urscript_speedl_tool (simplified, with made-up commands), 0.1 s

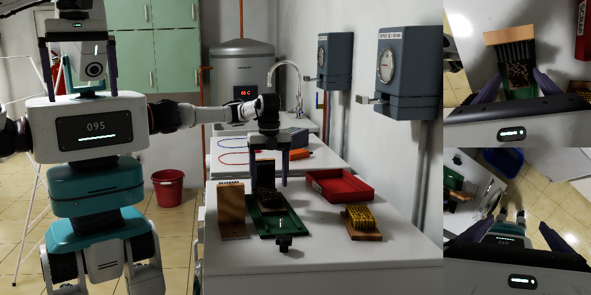R -323 106 926, 0 100 0, -89 0 -46, 128. L 137 442 1203, 0 100 0, 99 0 11, 90. Base. Camera 533, -1 26 97, 100 3 0

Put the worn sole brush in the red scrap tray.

right: speedl(in_tool([0.000, 0.000, 0.000, 0.00, 0.00, 0.00]), a=5)
right: rq_move(0)
left: speedl(in_tool([0.000, 0.000, 0.055, 0.00, 0.00, 0.00]), a=5)
left: rq_move(76)
set_base([0.000, 0.000, 0.00])
